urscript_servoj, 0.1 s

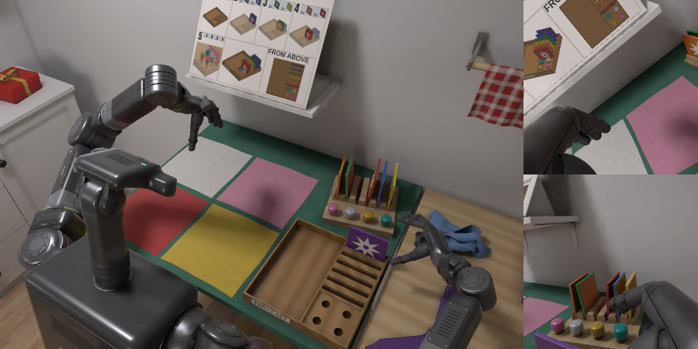R joints 55 67 -25 69 134 -64 -21, 577 -417 133, 10 80 -60, 92 15 36, 96, tips 16 -13 123, 23 101 126, 6 107 125, -10 40 66, -21 39 60. L joints 117 29 -57 99 73 -113 61, 514 116 313, 0 0 -100, -100 0 0, 96, tips 15 12 123, 21 -106 124, 4 -106 125, -13 -107 122, -28 -104 102. Torso joints 152. Base. Camera -153 -475 956, 63 40 -67, 51 -86 -3
servoj([0.9531, 1.1777, -0.4406, 1.2055, 2.3404, -1.1190, -0.3667]) # right
rq_move(0) # right
set_thumb([0.016, -0.013, 0.123]) # right
set_index([0.023, 0.101, 0.126]) # right
set_middle([0.006, 0.107, 0.125]) # right
set_ring([-0.010, 0.040, 0.066]) # right
set_little([-0.021, 0.039, 0.060]) # right
servoj([2.0467, 0.5051, -0.9983, 1.7208, 1.2712, -1.9779, 1.0565]) # left
rq_move(0) # left
set_thumb([0.015, 0.012, 0.123]) # left
set_index([0.021, -0.106, 0.124]) # left
set_middle([0.004, -0.106, 0.125]) # left
set_ring([-0.013, -0.107, 0.122]) # left
set_little([-0.028, -0.104, 0.102]) # left
set_torso([0.152])
set_base([0.000, 0.000, 0.0000])

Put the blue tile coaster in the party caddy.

servoj([0.9482, 1.1834, -0.4389, 1.2146, 2.3407, -1.1072, -0.3591]) # right
set_thumb([0.016, -0.012, 0.123]) # right
set_index([0.024, 0.105, 0.124]) # right
set_middle([0.006, 0.106, 0.125]) # right
set_little([-0.021, 0.040, 0.060]) # right
